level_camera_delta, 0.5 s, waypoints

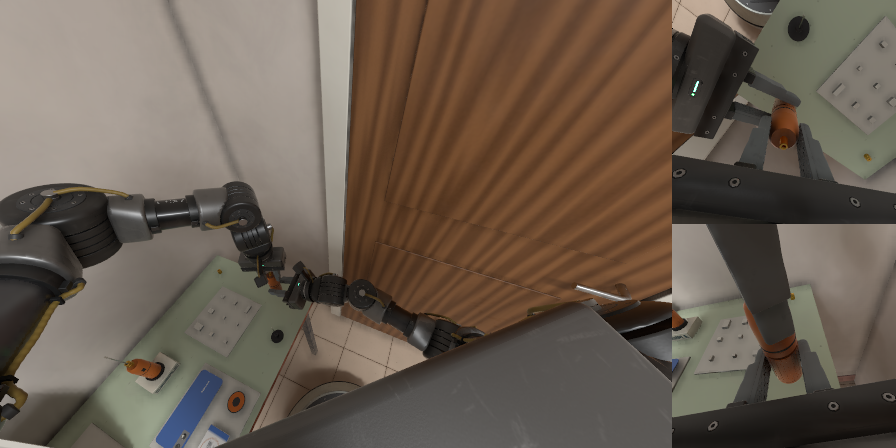R -190 664 324, -87 40 27, 29 0 96, 31. L -193 603 324, 0 100 0, -100 0 -4, 29. Base. Camera 775, 0 75 66, 100 0 0

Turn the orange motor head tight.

R500500500500500500469 L500500501500604500495 B500500500
